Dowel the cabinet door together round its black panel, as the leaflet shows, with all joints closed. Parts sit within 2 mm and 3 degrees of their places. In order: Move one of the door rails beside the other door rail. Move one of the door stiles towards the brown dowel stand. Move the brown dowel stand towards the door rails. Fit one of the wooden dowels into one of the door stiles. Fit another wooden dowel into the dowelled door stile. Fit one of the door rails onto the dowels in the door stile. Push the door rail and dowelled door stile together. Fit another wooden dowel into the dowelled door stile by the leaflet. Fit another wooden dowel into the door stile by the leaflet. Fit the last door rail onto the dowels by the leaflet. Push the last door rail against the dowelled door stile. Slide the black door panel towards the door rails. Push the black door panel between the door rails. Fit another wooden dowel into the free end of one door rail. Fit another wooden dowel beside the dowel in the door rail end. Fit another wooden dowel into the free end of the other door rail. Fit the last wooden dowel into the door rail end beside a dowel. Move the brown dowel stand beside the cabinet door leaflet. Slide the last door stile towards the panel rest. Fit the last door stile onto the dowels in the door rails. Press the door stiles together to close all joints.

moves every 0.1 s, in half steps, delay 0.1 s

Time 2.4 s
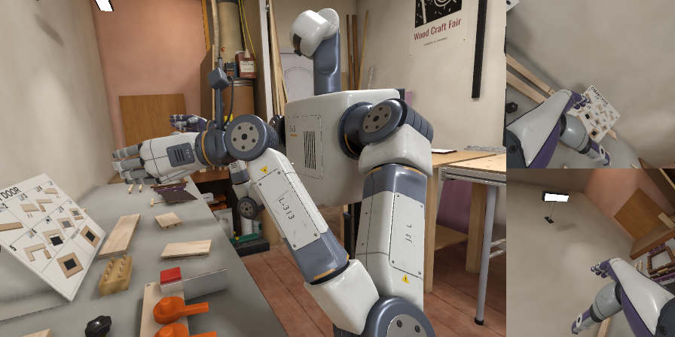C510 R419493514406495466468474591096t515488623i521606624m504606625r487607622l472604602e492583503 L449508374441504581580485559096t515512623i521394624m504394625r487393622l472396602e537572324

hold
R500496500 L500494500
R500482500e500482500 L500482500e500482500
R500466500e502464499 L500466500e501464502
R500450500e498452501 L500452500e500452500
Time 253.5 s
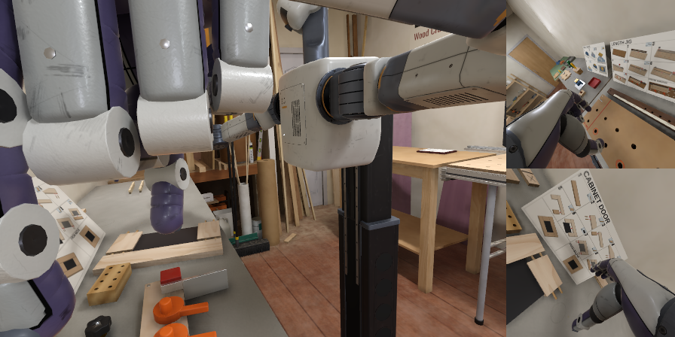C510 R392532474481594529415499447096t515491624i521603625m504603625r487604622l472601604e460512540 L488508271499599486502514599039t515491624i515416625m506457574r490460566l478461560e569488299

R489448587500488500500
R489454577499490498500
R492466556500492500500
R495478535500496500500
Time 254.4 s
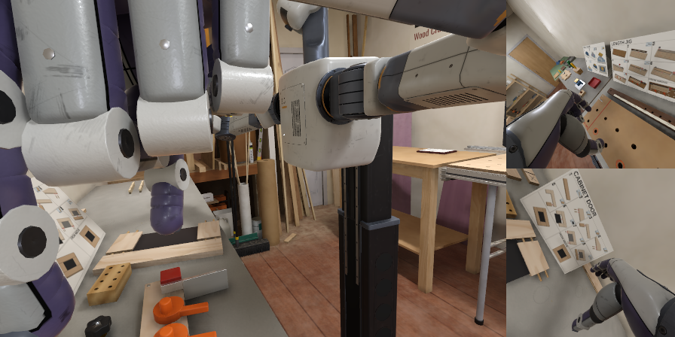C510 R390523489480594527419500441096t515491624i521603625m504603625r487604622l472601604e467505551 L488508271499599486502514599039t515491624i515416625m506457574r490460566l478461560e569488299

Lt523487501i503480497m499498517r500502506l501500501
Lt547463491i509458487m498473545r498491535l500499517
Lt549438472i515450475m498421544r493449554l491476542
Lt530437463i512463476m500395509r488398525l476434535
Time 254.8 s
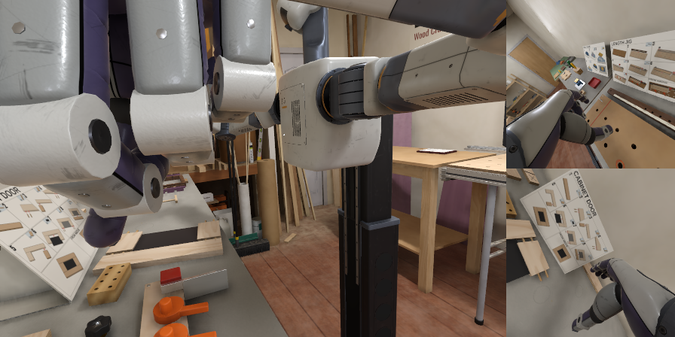C510 R390523489480594527419500441096t515491624i521603625m504603625r487604622l472601604e467505551 L488508271499599486502514599040t562457616i523375614m504428621r488450604l479459581e569488299

Lt509457471i510482483m502419481r490407495l473420505
Lt502483486i506491489m502462475l481443483
Lt497493495m501487486r498483484
Lt496497500m500494493r499492491l498492491
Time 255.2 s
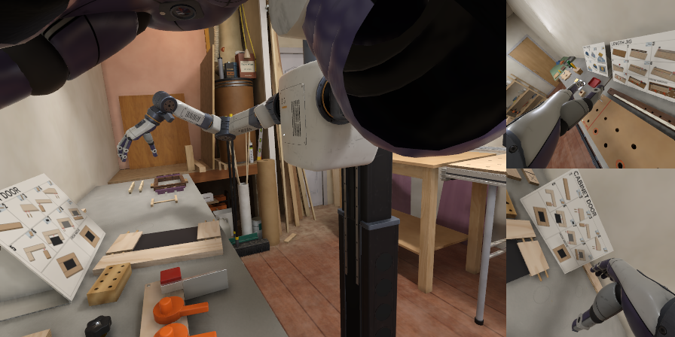C510 R390523489480594527419500441096t515491624i521603625m504603625r487604622l472601604e467505551 L488508271499599486502514599051t572416588i534355594m506345601r478357599l452380587e569488299

Lt497497499
hold
B500500499
B500500494
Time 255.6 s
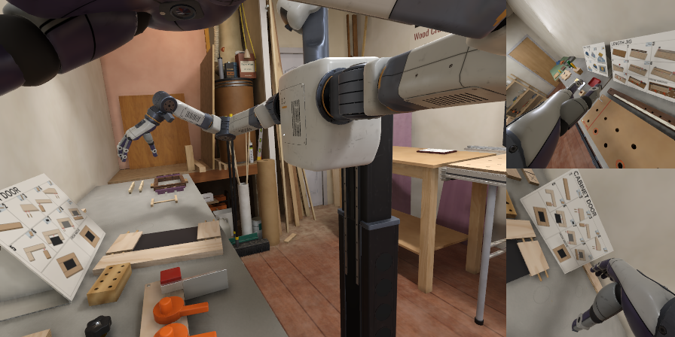C510 R390523489480594527419500441096t515491624i521603625m504603625r487604622l472601604e467505551 L488508271499599486503514599049t569413587i534354593m506343597r477352593l451376582e569488299

B500500488
B500500482
B500500476
B500500469
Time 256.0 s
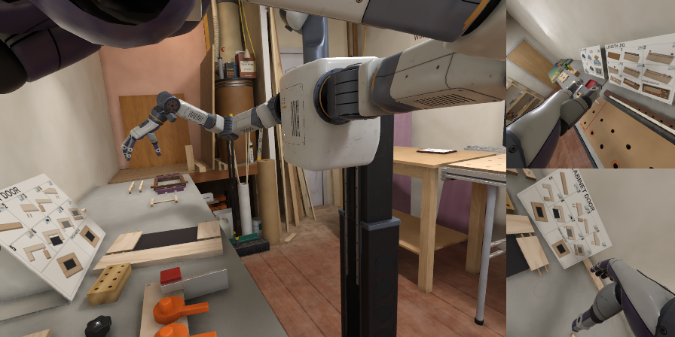C510 R393523497481594528416500446096t515491624i521603625m504603625r487604622l472601604e473505555 L480508275499599487507514599049t569413587i534354593m506343597r477352593l451376582e562488299

B500500464
B500500458
B500500452
B500500447
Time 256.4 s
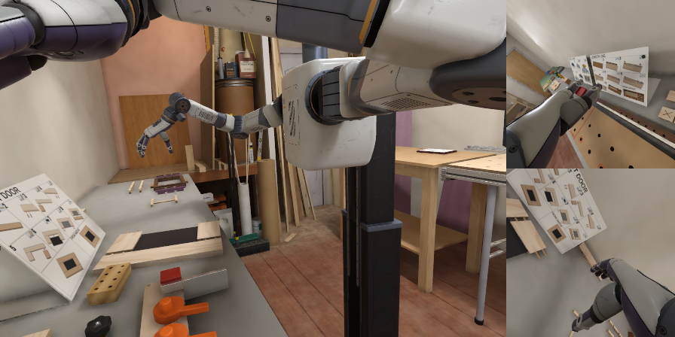C510 R402523520485594531409500458096t515491624i521603625m504603625r487604622l472601604e487505565 L457508288497599487521513597049t569413587i534354593m506343597r477352593l451376582e544488300

B500500443
B500500439
B500500433
B500500429
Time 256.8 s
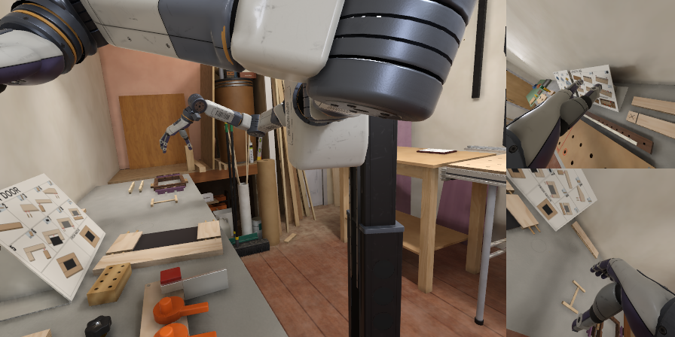C510 R420523548491594533403499476096t515491624i521603625m504603625r487604622l472601604e511505576 L429508310495599488539513591049t569413587i534354593m506343597r477352593l451376582e519488305

B500500426
B500500422
B500500421
B500500418
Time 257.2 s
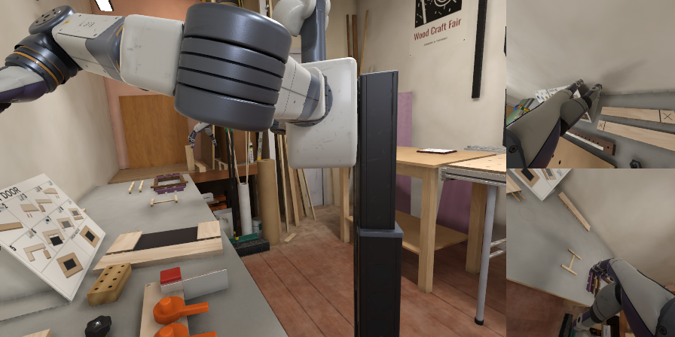C510 R444523574498594534400499496096t515491624i521603625m504603625r487604622l472601604e542505583 L405508339492599489557513581049t569413587i534354593m506343597r477352593l451376582e488488317

B500500417
B500500414
B500500413
B500500413
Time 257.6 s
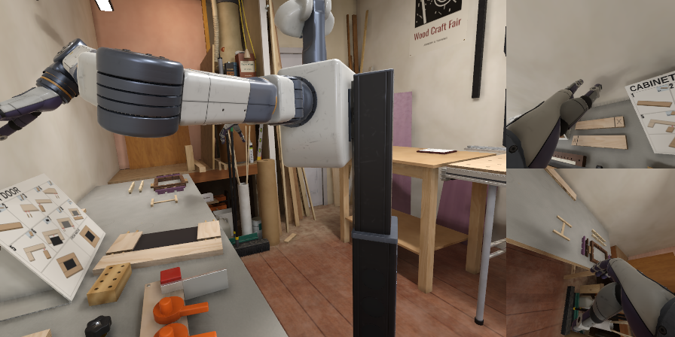C510 R485523601508594533403499524096t515491624i521603625m504603625r487604622l472601604e578505583 L382508386490599492577513562049t569413587i534354593m506343597r477352593l451376582e459488339

B500500412
B500500412
B500500414
B500500415
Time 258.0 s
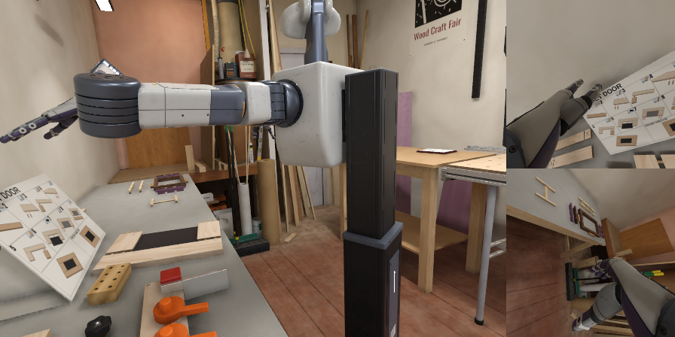C510 R523523613515594531411499545096t515491624i521603625m504603625r487604622l472601604e613505573 L374508427488599494589513543049t569413587i534354593m506343597r477352593l451376582e436488368

B500500416
B500500418
B500500423
B500500425
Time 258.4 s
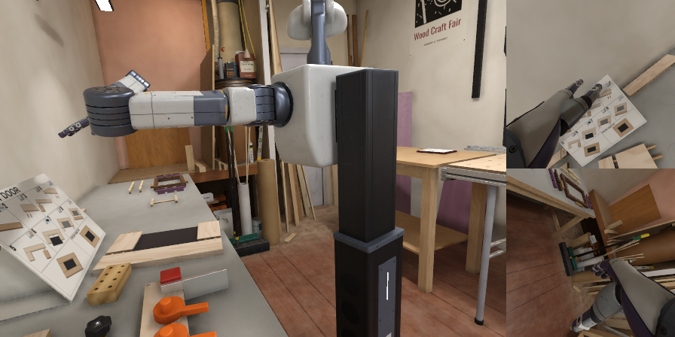C510 R570523617522594526426499567096t515491624i521603625m504603625r487604622l472601604e643505556 L377508477487599498597513518049t569413587i534354593m506343597r477352593l451376582e422488399

B500500428
B500500432
B500500438
B500500441
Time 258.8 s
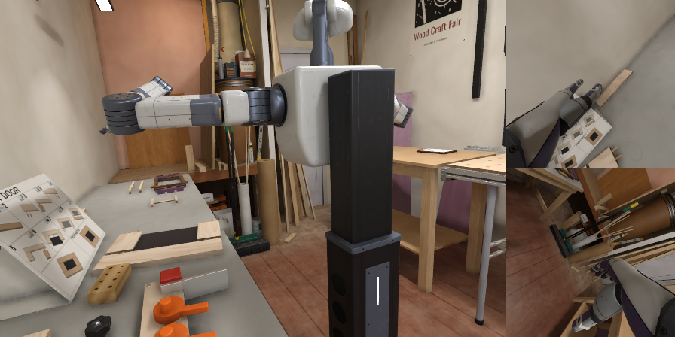C510 R600523612527594521439499579096t515491624i521603625m504603625r487604622l472601604e664505537 L385508508486599500599514501049t569413587i534354593m506343597r477352593l451376582e416488428

B500500445
B500500451
B500500457
B500500463
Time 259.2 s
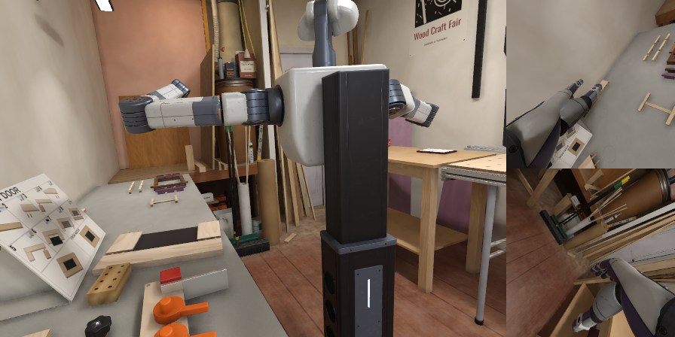C510 R627523603530594517453499588096t515491624i521603625m504603625r487604622l472601604e677505520 L398508535487599502598514484049t569413587i534354593m506343597r477352593l451376582e415488449

B500500468
B500500474
B500500480
B500500486
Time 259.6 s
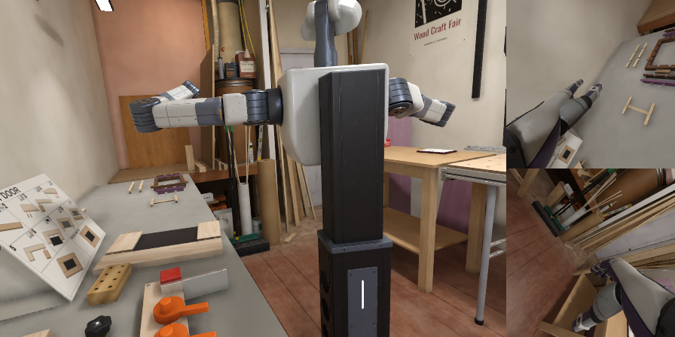C510 R638523598531594514459499591096t515491624i521603625m504603625r487604622l472601604e683505510 L405508547487599503596514477049t569413587i534354593m506343597r477352593l451376582e416488461

B500500493
hold
hold
hold
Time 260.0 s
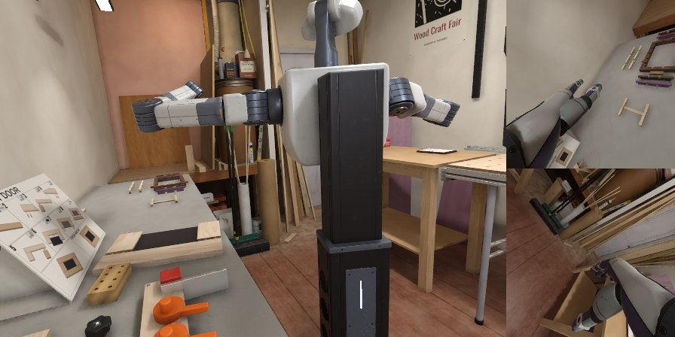C510 R639523597531594514460500592096t515491624i521603625m504603625r487604622l472601604e684505509 L406508548487599503596514477049t569413587i534354593m506343597r477352593l451376582e416488463

R500506500 L500504500
R500514500e500514500 L500514500e500514500
R500526500e500526500 L500526500e500526500
R500534500e500538500 L500534500e501538502
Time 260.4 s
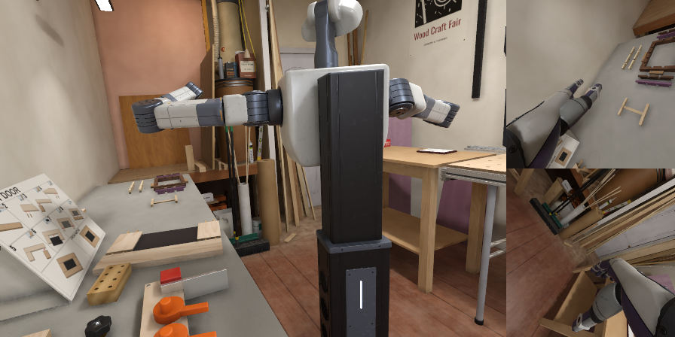C510 R639526597531594514460500592096t515491624i521603625m504603625r487604622l472601604e684508509 L406511548487599503596514477049t569413587i534354593m506343597r477352593l451376582e416490462

R500542500e500542500 L500542500e500540500
R500552500e501546497 L500552500e499544498
R500552500e501544497 L500550500e499544498
R500544500e502540499 L500544500e500540500
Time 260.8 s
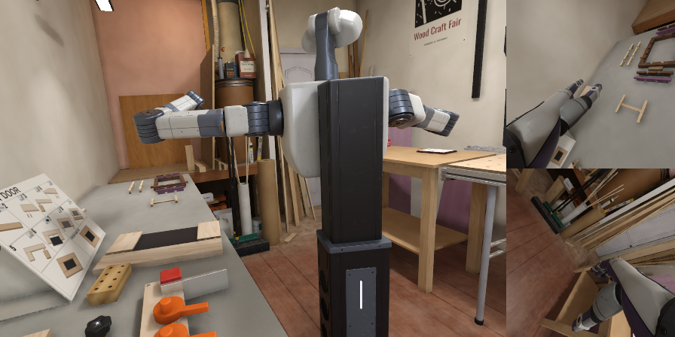C510 R639535597531594514460500592096t515491624i521603625m504603625r487604622l472601604e684517509 L406520548487599503596514477049t569413587i534354593m506343597r477352593l451376582e416499462

R500540500e500540500 L500542500e500540500
R500542500e500542500 L500542500e500542500
R500542500e500544500 L500542500e500542500
R500542500e500542500 L500542500e500542500
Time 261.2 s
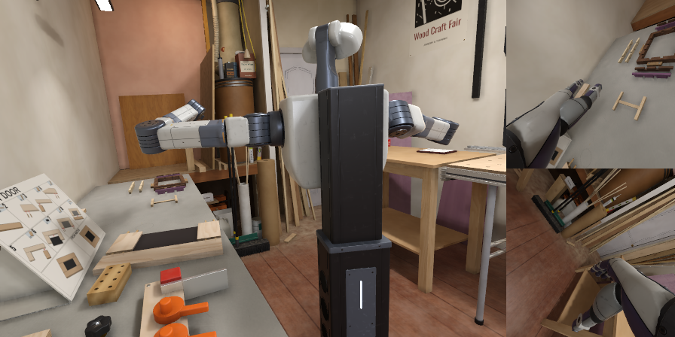C510 R639545597531594514460500592096t515491624i521603625m504603625r487604622l472601604e684525509 L406530548487599504596514477049t569413587i534354593m506343597r477352593l451376582e416507462

R500540500e500542500 L500540500e500542500
R500542500e500542500 L500542500e501542502
R500544500e500542500 L500542500e500542500
R500542500e500542500 L500542500e500542500
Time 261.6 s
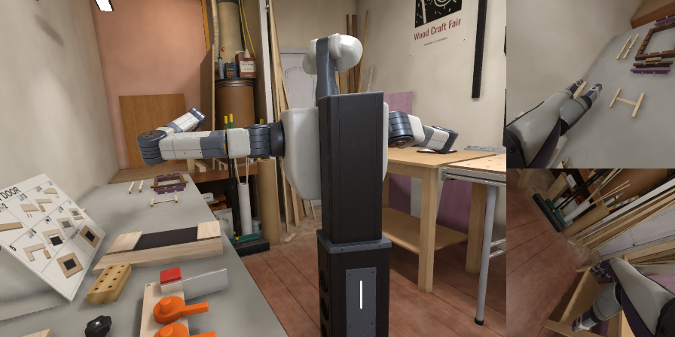C510 R639554597531594514460500592096t515491624i521603625m504603625r487604622l472601604e684534509 L406539548487599503596514477049t569413587i534354593m506343597r477352593l451376582e416516462

R500540500e500542500 L500540500e500542500
R500542500e500542500 L500542500e500542500
R500542500e500542500 L500542500e500542500
R500544500e500542500 L500544500e500542500
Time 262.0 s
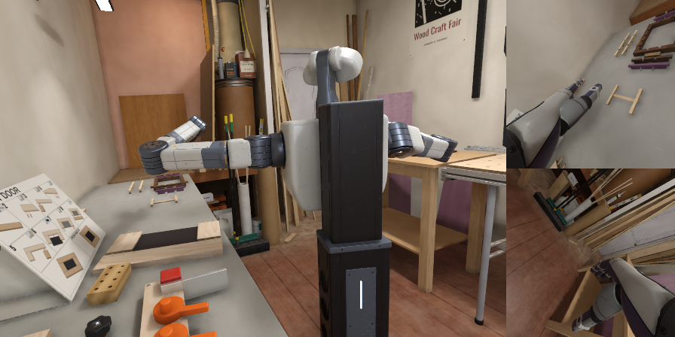C510 R639562597531594514460500592096t515491624i521603625m504603625r487604622l472601604e684543509 L406547548487599504596514477049t569413587i534354593m506343597r477352593l451376582e416524462

R500540500e500542500 L500540500e500542500
R500540500e500542500 L500540500e500542500
R500542500e500542500 L500542500e500542500
R500542500e500542500 L500542500e500542500
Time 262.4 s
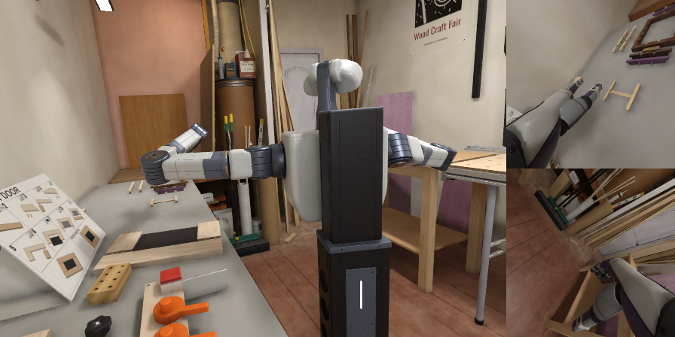C510 R639570597531594514460500592096t515491624i521603625m504603625r487604622l472601604e684551509 L406555548487599504596514477049t569413587i534354593m506343597r477352593l451376582e416533462

R500540500e500540500 L500540500e500542500
R500540500e500540500 L500540500e500540500
R500540500e500540500 L500540500e500538500
R500538500e500540500 L500538500e500540500
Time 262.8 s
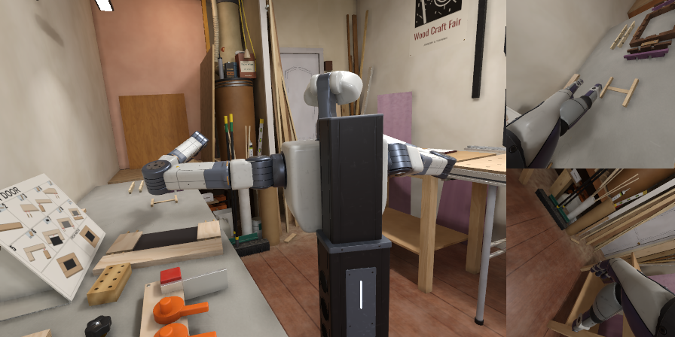C510 R639579597531594514460500592096t515491624i521603625m504603625r487604622l472601604e684559508 L406564548487599503596514477049t569413587i534354593m506343597r477352593l451376582e416541462

R500530500e499538503 L500530500e499540503
R500520500e499530503 L500522500e501532504
R500512500 L500512500e499518503
hold
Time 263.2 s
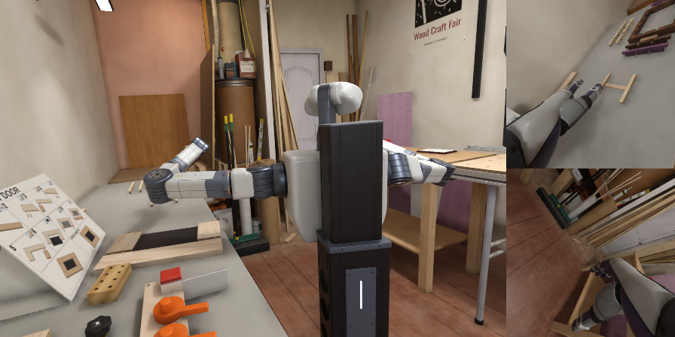C510 R639583597531594514460500592096t515491624i521603625m504603625r487604622l472601604e684566509 L406568548487599503596514477049t569413587i534354593m506343597r477352593l451376582e416548463

R500500500
hold
hold
L475506488499496503500i499508510m500508510r501509510l502506507
L447512475501494504500i498512513m500512514r501512514l502509510
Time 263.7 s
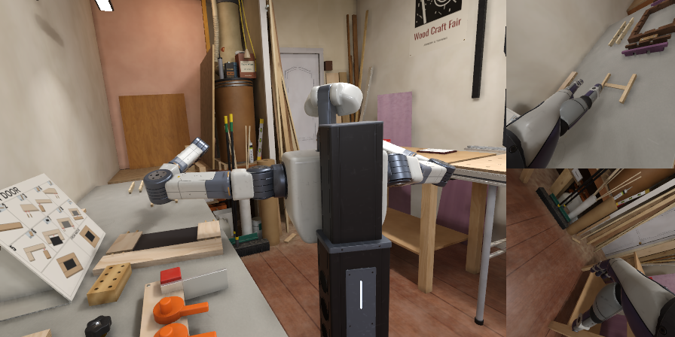C510 R640583597531594514460500592096t515491624i521603625m504603625r487604622l472601604e684565509 L405568547486599503596514477048t569413587i534355595m506344599r477354595l451377584e416548462

L421518462501490504500m500511512r501506507l502508509
L408522456500490507500i499503503m500502502r501505505
L403522452500488507500i500501501m500501500l501502502
L403522452500488507500m500498497r500500499l500499499
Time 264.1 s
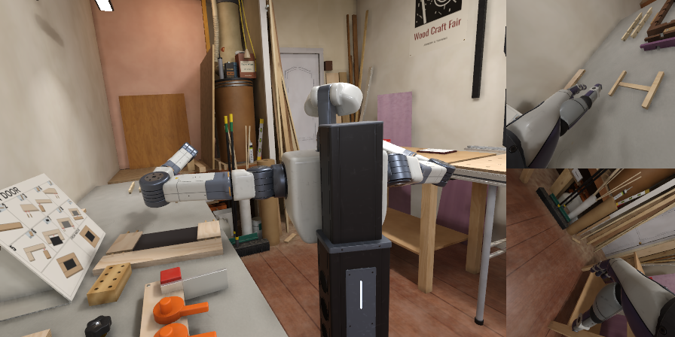C510 R639583597531594514460500592096t515491624i521603625m504603625r487604622l472601604e684565509 L387572539482598502597518484039t569413587i533364605m506353609r479363606l453385593e416548452

L403522452500488507500t498499500i500503502m500501500r500502501l500500499
L403522452501488509500t496497499i500504503m500505504r500504503l500502501
L403524452501488509500t495496498m500506506r500506505
L404524451501488509500t501501500i500498499m500501502r500499500l500500501e502504477
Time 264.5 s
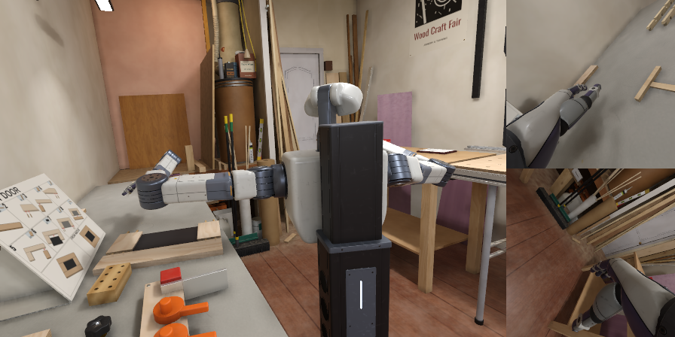C510 R639583597531594514460500592096t515491624i521603625m504603625r487604622l472601604e684565509 L366577529477597500597523493032t566410586i533369608m506357613r479367608l453387593e417547445

L407524452500490507500l500499500
L412524451500490507500r500497498
L417524452500490507500
L421524454500490507500
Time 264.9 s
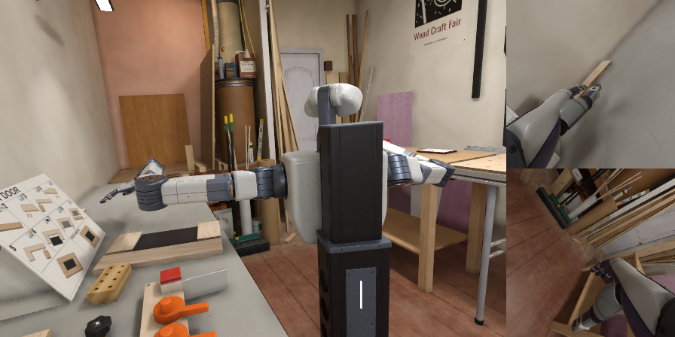C510 R639583597531594514460500592096t515491624i521603625m504603625r487604622l472601604e684566509 L348581519473596499596527500037t568412586i533365606m506356612r479364607l453386593e417547442

L424524455500490507500
L425524454500490507500
L424524452500490507500
L427526453500490507500
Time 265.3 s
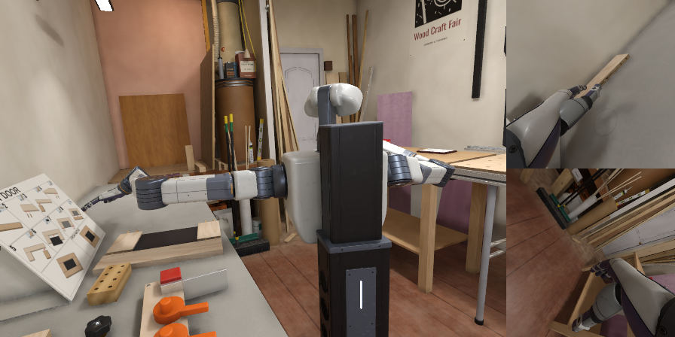C510 R639583597531594514460500592096t515491624i521603625m504603625r487604622l472601604e684566509 L330587508468595496595532507037t568413586i533365606m506356612r479364607l453386593e417547443

L427526453500490507500
L427526453500490507500
L428524454502492506500
L433524458502492506500
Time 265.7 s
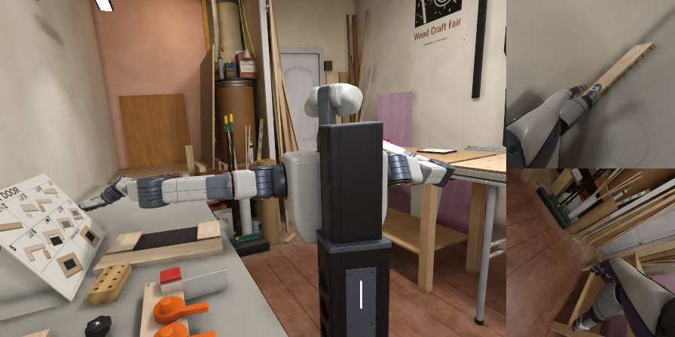C510 R639583597531594514460500592096t515491624i521603625m504603625r487604622l472601604e684566509 L316591500466594494593535513037t568413586i533365606m506356612r479364607l453386593e417548448

L450518469501494504500
L469512482501496504500
L486506490
hold
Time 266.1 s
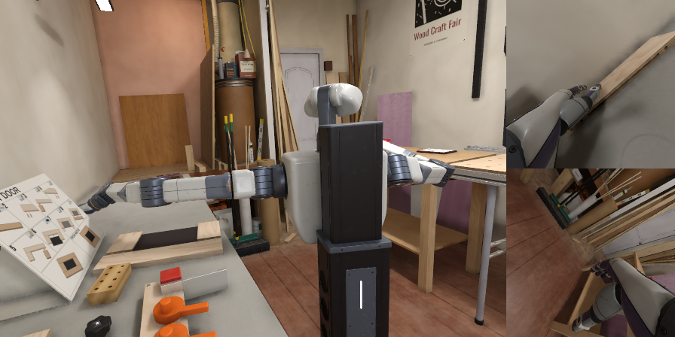C510 R639583597531594514460500592096t515491624i521603625m504603625r487604622l472601604e684566509 L309594495463593494591537516037t568413586i533365606m506356612r479364607l453386593e416549452

hold
hold
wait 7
L499500503
hold
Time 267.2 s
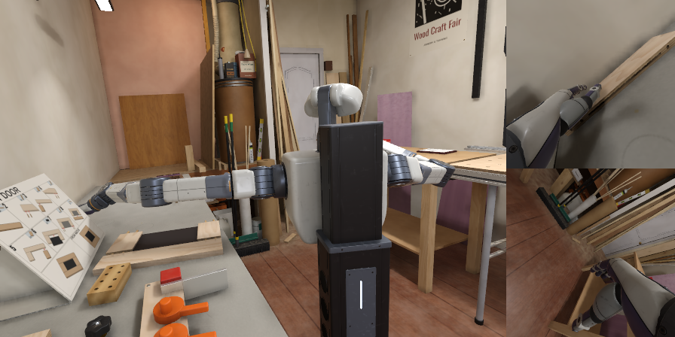C510 R639583597531594514460500592096t515491624i521603625m504603625r487604622l472601604e684566509 L309594495463593494591538516037t568413586i533365606m506356612r479364607l453386593e416549452

hold
hold
L482510491
L466522485
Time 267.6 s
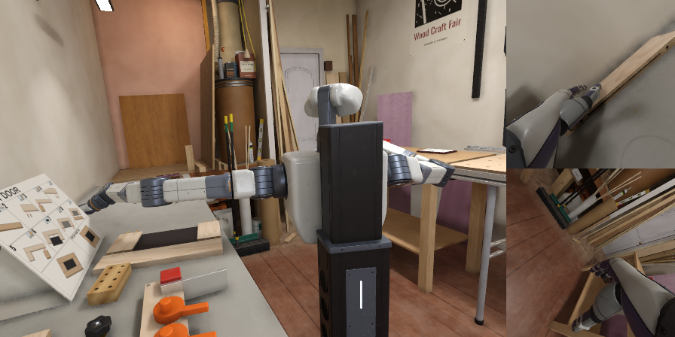C510 R640583597531594514460500592096t515491624i521603625m504603625r487604622l472601604e684566509 L308595494463593494591538516037t568413586i533365606m506356612r479364607l453386593e416550454

L467528486
L479528495
L491524497
L497520499
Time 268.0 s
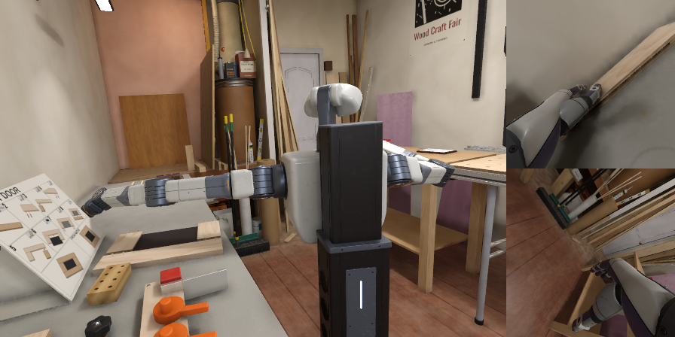C510 R640583597531594514460500592096t515491624i521603625m504603625r487604622l472601604e684566509 L303601492463593494591537516036t568412586i533365606m506356612r479364607l453386593e416553461

L500512500500498500500t500499500
Lt499500501
Lt499501502
Lt500502503i500502500
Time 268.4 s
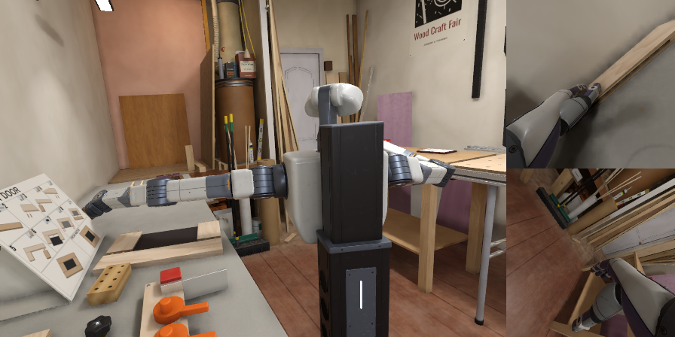C510 R640583597531594514460500592096t515491624i521603625m504603625r487604622l472601604e684566509 L303601493462593494591538516035t568410584i533365605m506356612r479364607l453386593e416553462

hold
L509506503499498498500t501503504i500502501
L526506514498492497500
L541506521498488497500t500504504
